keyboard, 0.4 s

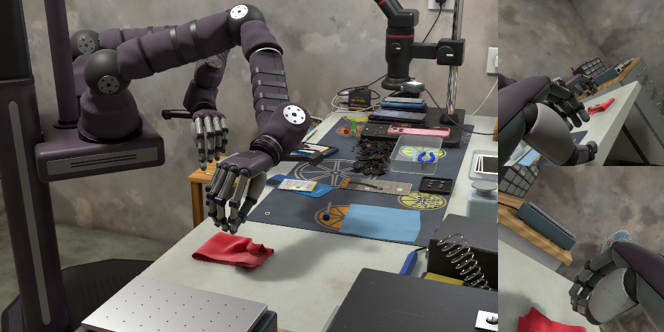R -41 492 1043, -31 84 -44, -47 -54 -70, 0, tips 14 40 138, 21 49 141, 4 48 140, -13 50 136, -28 53 121. L -117 490 1392, 7 74 -67, -18 67 72, 30, tips 15 -20 140, 21 -65 141, 4 -65 141, -13 -65 136, -27 -68 121. Camera 564, -1 34 94, 100 3 0

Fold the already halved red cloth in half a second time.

R> d30 f12 w9 i14 q1 l5 z29 thumb 0 -15 1 index 0 14 0 middle 0 9 -1 ring 0 9 -1 little 0 10 0
